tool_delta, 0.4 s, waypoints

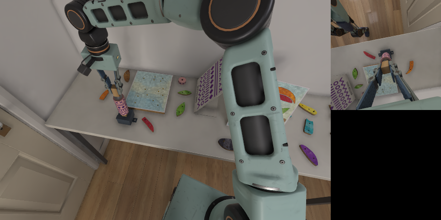R -195 484 416, 0 100 0, -99 0 12, 23. Base. Camera 720, 0 84 55, 100 0 0

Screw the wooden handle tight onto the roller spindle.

R500500501500500595493 B500500500
